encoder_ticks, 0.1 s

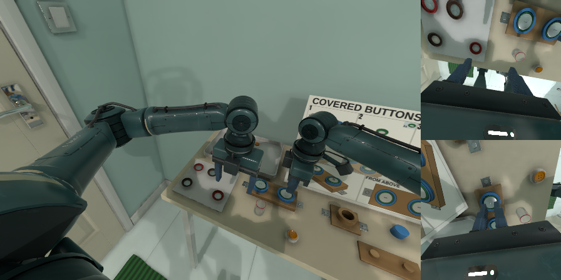R joints 82 12 -86 75 82 -90 152, 509 -16 68, 0 0 -100, -100 -2 0, 16. L joints 77 38 -75 113 82 -100 73, 409 129 111, 1 0 -100, 1 -100 0, 80. Torso joints 327. Base. Camera 106 41 489, 70 37 -60, 47 -88 0
2979,2187,1067,2906,2978,1028,3772,16,2919,2482,1198,3331,2986,908,2876,80,327,0,0,2048

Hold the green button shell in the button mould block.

3015,2235,1090,2968,3010,988,3785,56,2918,2482,1198,3331,2985,909,2876,80,327,0,0,2048
